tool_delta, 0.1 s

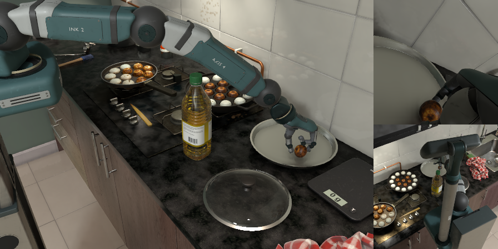R 325 664 870, 5 100 0, 100 -5 1, 22, tips 15 21 124, 15 73 126, 6 44 74. Base. Camera 708, -2 55 84, 100 3 0

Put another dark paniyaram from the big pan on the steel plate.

R508497474499501499499t500501500i500500500m500499499 B500500500
